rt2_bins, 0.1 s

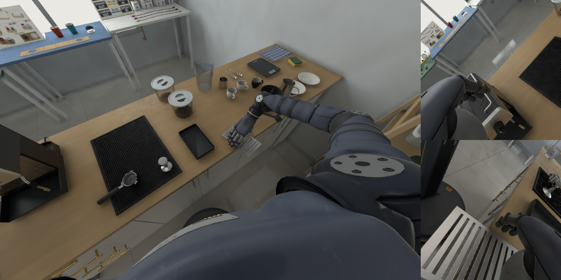R 427 -331 14, 0 1 -100, -39 92 1, 96, tips 15 -24 116, 21 118 117, 4 118 118, -12 119 115, -29 115 94. L 399 467 392, 0 0 -100, -100 0 0, 96, tips 15 12 123, 21 -106 124, 4 -106 125, -13 -107 122, -28 -104 102. Base. Head -21 58. Camera 115 -25 641, 50 -20 -84, -37 -93 0

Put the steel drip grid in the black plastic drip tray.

0 123 126 128 129 131 128 0 128 128 128 128 128 128 128 128 128 128 128 128 128 128 128 128 128 128 128 128 128 0 128 128 128 128 128 128 128 128 128 128 128 128 128 128 128 128 128 128 128 128
